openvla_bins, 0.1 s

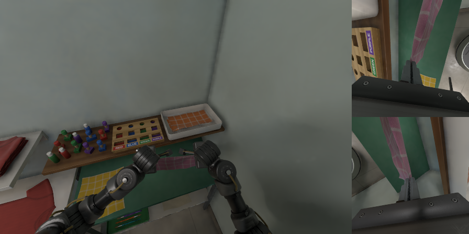R 103 200 690, -5 32 95, -9 -94 32, 2. L -116 215 671, -6 32 94, 9 94 -32, 3. Base. Head 0 41. Camera 1644, 0 -75 -66

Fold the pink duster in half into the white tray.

128 128 128 128 128 128 10 128 128 128 128 128 128 9 128 128 128 128 128
